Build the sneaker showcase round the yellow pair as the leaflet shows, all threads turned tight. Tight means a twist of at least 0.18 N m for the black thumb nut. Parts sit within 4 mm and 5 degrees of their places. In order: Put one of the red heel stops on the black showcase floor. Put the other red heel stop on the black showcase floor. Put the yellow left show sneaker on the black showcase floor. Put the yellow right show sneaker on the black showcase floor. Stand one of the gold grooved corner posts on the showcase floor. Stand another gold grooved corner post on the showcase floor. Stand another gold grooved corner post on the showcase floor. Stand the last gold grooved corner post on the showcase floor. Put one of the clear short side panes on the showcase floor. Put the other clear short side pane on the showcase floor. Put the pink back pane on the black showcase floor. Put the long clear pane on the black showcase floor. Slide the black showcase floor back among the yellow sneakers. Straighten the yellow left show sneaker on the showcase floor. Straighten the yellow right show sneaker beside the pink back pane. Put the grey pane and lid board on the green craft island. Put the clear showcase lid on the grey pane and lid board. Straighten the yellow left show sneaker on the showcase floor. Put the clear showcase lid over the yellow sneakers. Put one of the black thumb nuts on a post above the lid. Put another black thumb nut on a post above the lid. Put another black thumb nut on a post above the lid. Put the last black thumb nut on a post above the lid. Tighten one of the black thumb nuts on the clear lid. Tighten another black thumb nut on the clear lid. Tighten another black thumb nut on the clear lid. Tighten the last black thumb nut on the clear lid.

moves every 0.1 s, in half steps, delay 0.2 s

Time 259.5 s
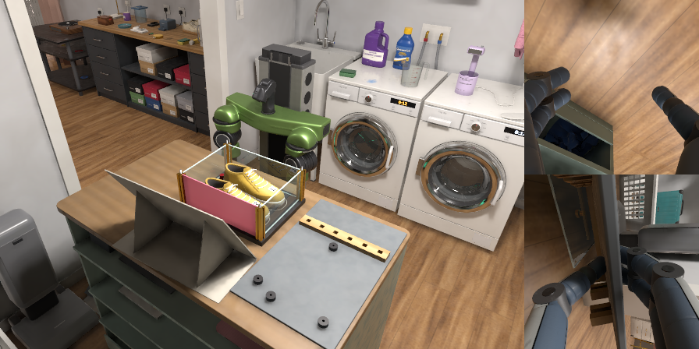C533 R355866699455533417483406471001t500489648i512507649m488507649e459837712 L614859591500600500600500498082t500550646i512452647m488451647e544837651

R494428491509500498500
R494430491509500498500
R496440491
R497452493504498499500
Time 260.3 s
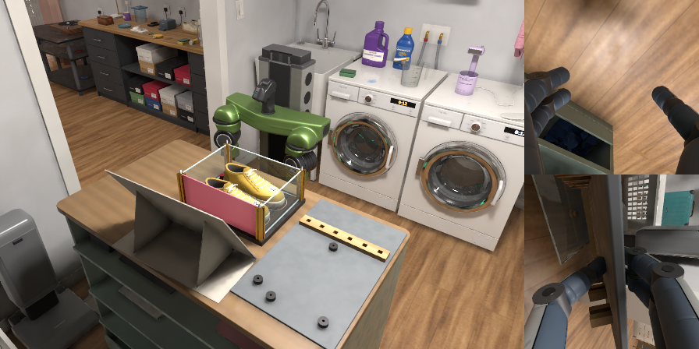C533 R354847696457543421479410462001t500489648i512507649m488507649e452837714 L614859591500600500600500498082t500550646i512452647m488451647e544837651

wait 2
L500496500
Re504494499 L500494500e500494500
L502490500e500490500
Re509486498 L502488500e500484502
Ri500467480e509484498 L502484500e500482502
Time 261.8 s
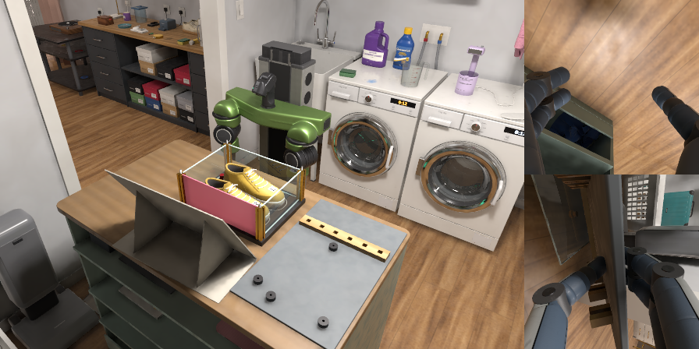C533 R354847696457543421479410462001t500489648i512507649m488507649e455829714 L614852590500600500600500498082t500550646i512452647m488451647e544829651

Re511458498 L500460500e500458500
Re511456498 L500458500e500456500
Rt500533481i500466479e509454498 L500456500e500454502
Re509452498 L500454500e500452500
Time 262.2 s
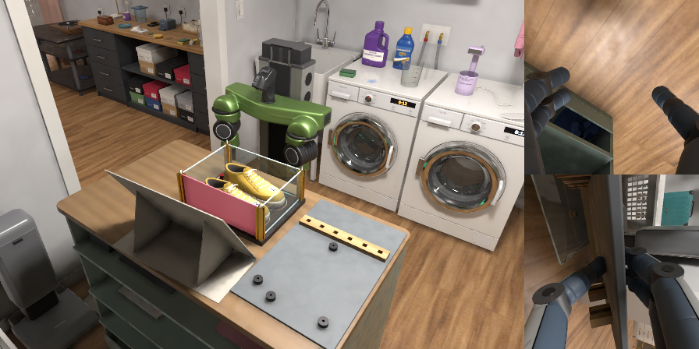C533 R354847696457543421479410463001t500489648i512507649m488507649e456823713 L614845591500600500600500498082t500550646i512452647m488451647e544823651

Re507450497 L500452500e500450500
Re506450499 L502450500e500450500
Re504450499 L502448500e500450500
Re502450498 L502446500e500450498
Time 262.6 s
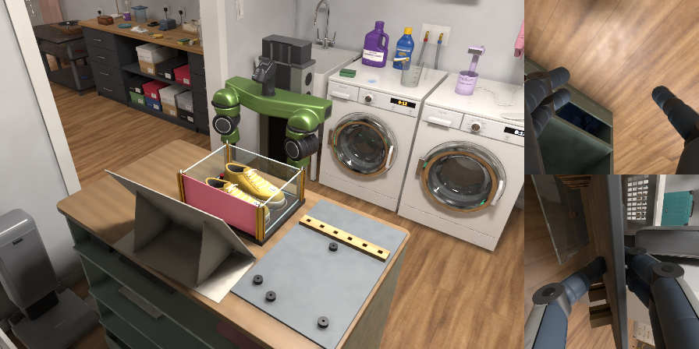C533 R354847696457543421479410463001t500489648i512507649m488507649e457814713 L614836590500600500600500498082t500550646i512452647m488451647e544814651

Re502450500 L500444500e500450498
Re500450500 L500444500e500450498
Re500450500 L500444502e500450498
Re498450502 L502444502e502450498
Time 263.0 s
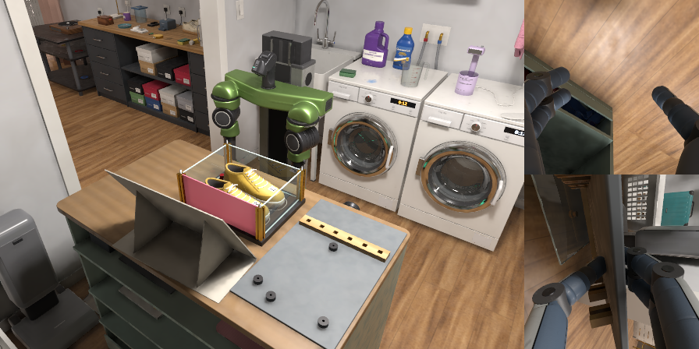C533 R354847696457543420479410463001t500489648i512507649m488507649e458805713 L614828590500600500600500498082t500550646i512452647m488451647e545805651

Re496450501 L502446500e500450498
Re496450501 L502448500e500450500
Ri500466478m500475487e494450501 L500450500e500450500
Re493450503 L500452500e500450502
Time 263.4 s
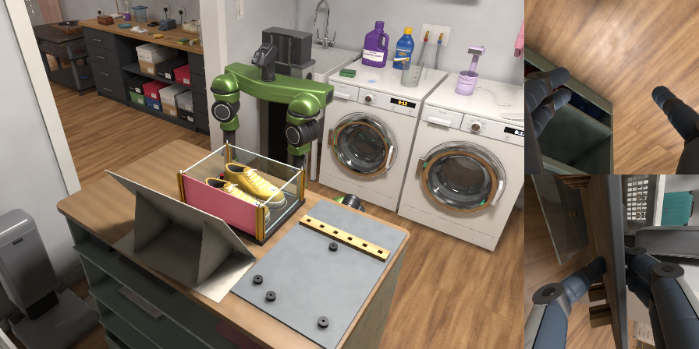C533 R354847696457543420479410463001t500489648i512507649m488507649e457796713 L614816591500600500600500498082t500550646i512452647m488451647e545796650

Re491450502 L500450500e500450502
Re489450502 L502450500e500450500
Re489450502 L502450500e500450500
Re487450504 L502450500e500450500
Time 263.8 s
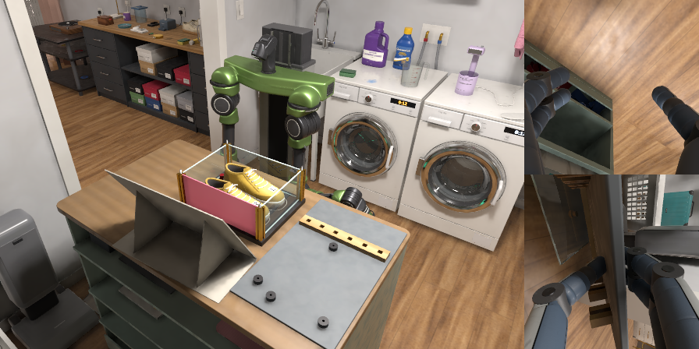C533 R354847696457543420479410463001t500489648i512507649m488507649e455787713 L614808590500600500600500498082t500550646i512452647m488451647e545787650

Re485450503 L500450502e500450502
Re485450503 L500450502e500450502
Rt500533482i500465477e483450505 L500452502e500450502
Re481448504 L502452500e500450500
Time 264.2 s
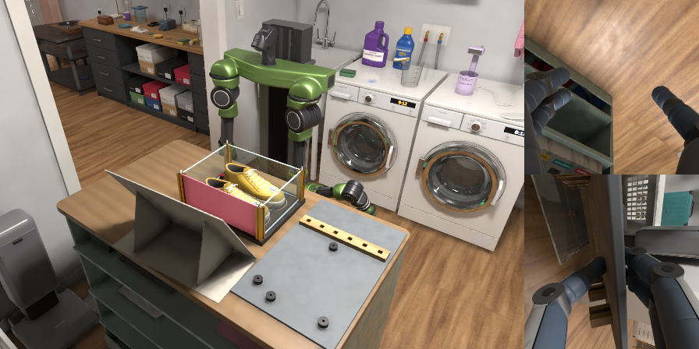C533 R354847696457543420479410463001t500489648i512507649m488507649e453778714 L614798590500600500600500498082t500550646i512452647m488451647e545778650

Re478448506 L502452500e500450500
Re476448506 L502450500e500450500
Re474448507 L502452500e500450500
Re472446507 L502454500e498450502
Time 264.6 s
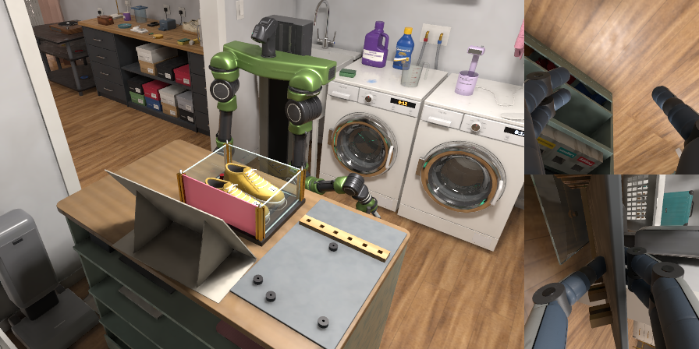C533 R354847696457543420479410463001t500488648i512507649m488507649e449769715 L614789591500600500600500498082t500550646i512452647m488451647e545769650

Re470446508 L500458500e497450504
Re466444507 L500460500e497450504
Re468448508 L500462500e497454504
Re468454508 L502462500e500460502
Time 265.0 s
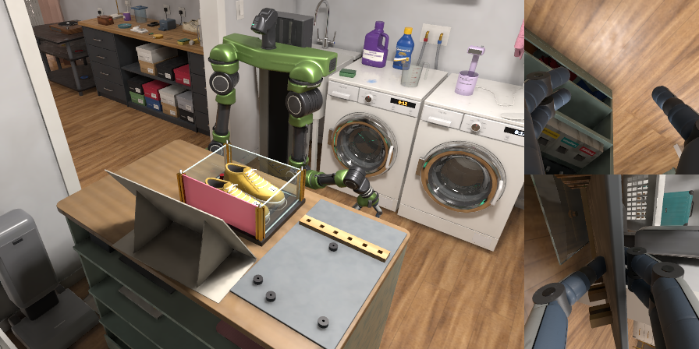C533 R354847696457543420479410463001t500488648i512507649m488507649e444759716 L614781590500600500600500498082t500550646i512452647m488451647e545760650

Re470460508 L502466500e500466500
Re472462507 L502468500e500468500
Re472464507 L502472500e500472500
R500494502e474468507 L502474500e500474500
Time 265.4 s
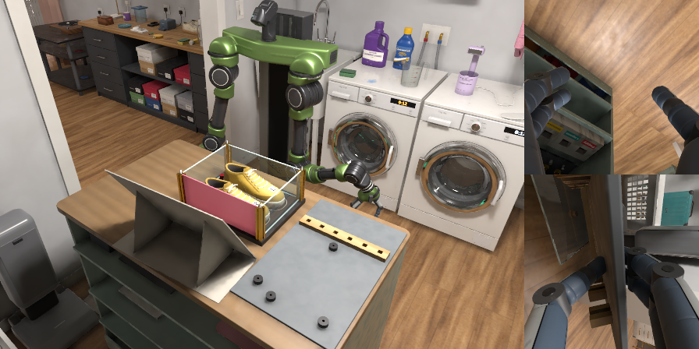C533 R354847696457543421479410463001t500488648i512507649m488507649e437751718 L613775590500600500600500498082t500550646i512452647m488451647e544753651

Ri500464476e474470507 L502476500e500478500
Re476474506 L502480502e500480500
R502494500e474476507 L502482500e500484500
Re478480506 L502486500e500486500
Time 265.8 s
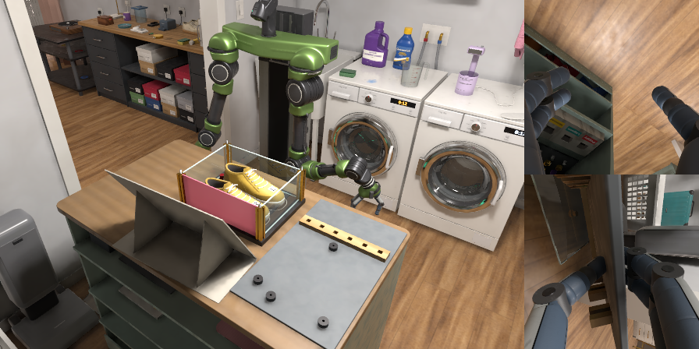C533 R354847696457543421479410463001t500488648i512507649m488507649e432745719 L613770590500600500600500498082t500550646i512452647m488451647e544748651

L502490500
L502494500
hold
hold
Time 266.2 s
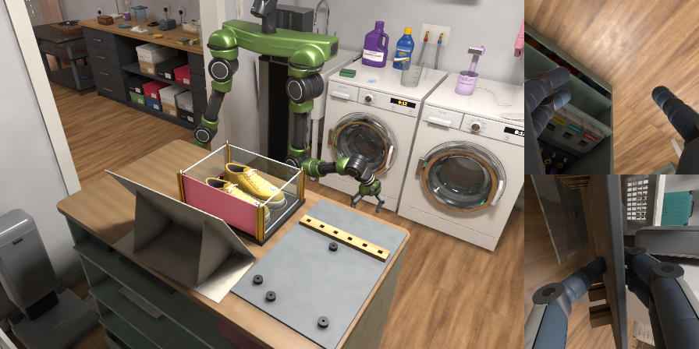C533 R354846696457543421479410463001t500488648i512507649m488507649e428740720 L614767590500600500600500498082t500550646i512452647m488451647e544745651

hold
R498484498502500500500
R494470491507500497500
R491448482513500495500
